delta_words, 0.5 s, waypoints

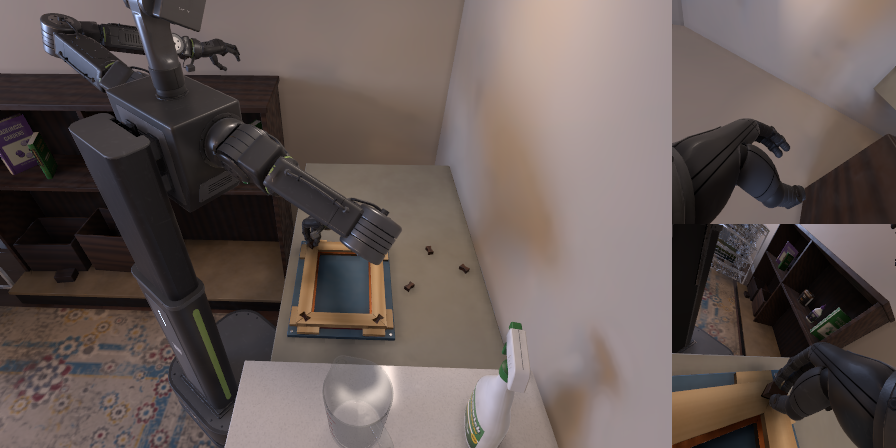R -78 842 870, -1 100 1, -68 -2 73, 8, tips 13 28 104, 20 48 105, 5 49 105, -9 35 47, -18 35 43. L -374 501 1419, 40 78 48, -81 55 -21, 45, tips 12 -10 104, 20 -68 105, 5 -68 105, -9 -33 56, -18 -33 50. Base. Camera 881, -1 66 75, 100 1 0

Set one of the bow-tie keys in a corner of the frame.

R right 1 down 6 away 1 tipaway 0 close 8t501511497i499494498m500495498r500500500l500500500 L right 1 near 1 tipaway 0t500500500i500500500m500500500r500500500l500500500 B500500500
